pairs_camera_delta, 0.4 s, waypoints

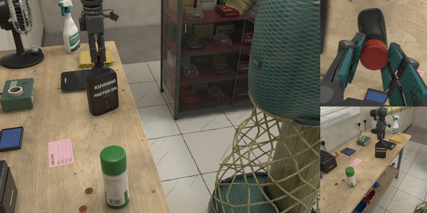R -219 -184 1135, -1 83 55, 25 54 -81, 37. Camera 716, 1 -83 -56

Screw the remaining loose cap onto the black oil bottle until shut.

position x=+0 y=+7 z=+4 rotation rx=+0.0 ry=+0.4 rz=+0.3 grip=-10
